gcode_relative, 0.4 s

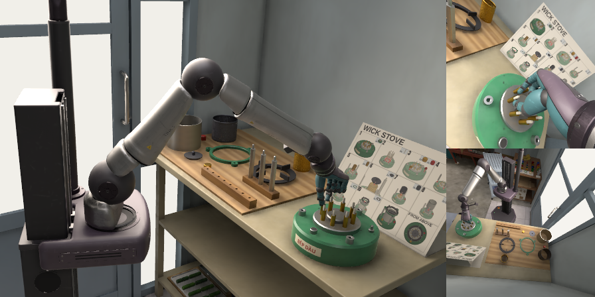R 670 30 135, 5 4 -100, 80 59 6, 9, tips 15 29 124, 15 62 125, 7 45 66, -10 41 58, -22 40 54. Base. Camera 64 -1126 776, 22 90 -37, 97 -22 6

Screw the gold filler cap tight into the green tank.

G91 G1 X-0.2 Y-0.3 Z20.5 A0.0 B0.0 C0.0 S9.7
M100 (thumb) 0.0 2.2 0.1
M100 (middle) -0.9 -0.1 4.9
M100 (ring) 0.1 0.1 2.8
M100 (little) 0.8 -1.4 5.0
